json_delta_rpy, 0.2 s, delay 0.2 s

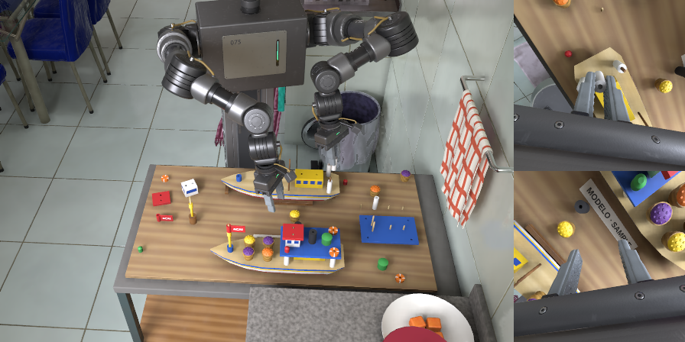R 623 -17 144, 13 16 -98, 79 -61 0, 49. L 496 193 164, 17 13 -98, 61 -79 0, 13. Base. Camera 1683 -233 1328, -71 11 -70, 16 99 -1

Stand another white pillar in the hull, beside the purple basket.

{"left": {"position": {"x": -17.3, "y": -32.2, "z": 5.7}, "rotation": {"roll": 0.3, "pitch": 0.3, "yaw": -8.1}, "grip": 0.00}}
